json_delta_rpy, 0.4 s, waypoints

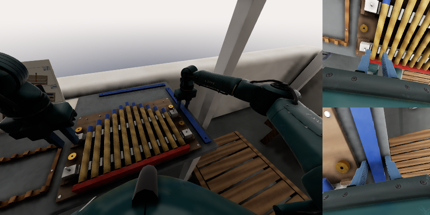R 575 -181 3, 1 2 -100, 24 -97 -2, 42. L 308 251 140, -1 0 -100, 25 -97 0, 27. Base. Head -6 42. Camera 113 -8 426, 74 -7 -67, -10 -100 0

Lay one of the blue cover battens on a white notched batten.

{"right": {"position": {"x": 0.3, "y": -0.3, "z": 0.1}, "rotation": {"roll": 0.0, "pitch": -0.1, "yaw": 0.0}, "grip": 0.03}, "left": {"position": {"x": -0.1, "y": 0.0, "z": 0.1}, "rotation": {"roll": 0.0, "pitch": 0.1, "yaw": 0.0}}, "base": {"forward": 0.0, "left": 0.1, "turn_left": 0.0}}
